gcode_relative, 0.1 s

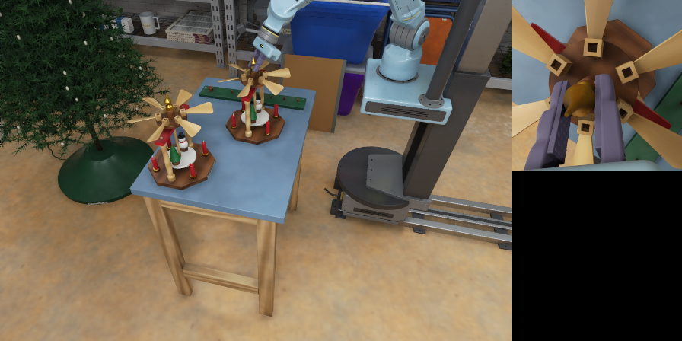R 565 396 1007, 41 38 -83, 69 -72 0, 19. Base. Camera 261 1422 1580, 20 -68 -71, -96 -27 -2

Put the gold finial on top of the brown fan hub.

G91 G1 X0.0 Y0.1 Z-2.6 A0.0 B0.0 C0.0 S0.4
